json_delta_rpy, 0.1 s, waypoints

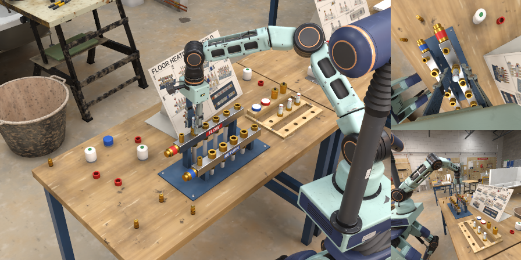R 495 329 177, 0 1 -100, 99 13 0, 34. Base. Camera -743 958 1253, 70 -36 -62, -46 -89 0

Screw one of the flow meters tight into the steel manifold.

{"arm": {"position": {"x": 0.1, "y": -0.7, "z": -0.5}, "rotation": {"roll": 0.0, "pitch": 0.0, "yaw": 41.4}}}
